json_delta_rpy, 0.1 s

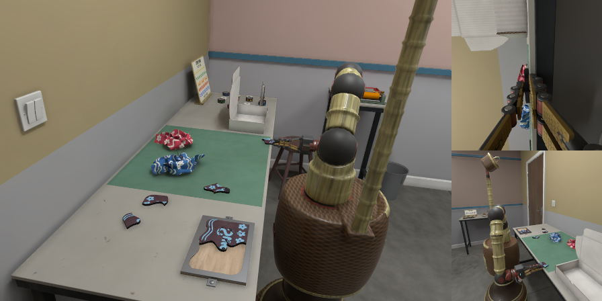R 169 -527 6, 100 -9 0, 0 0 -100, 9. Base. Camera 346 977 653, 5 -90 -43, -100 -8 5

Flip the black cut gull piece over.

{"arm": {"grip": 0.23}}
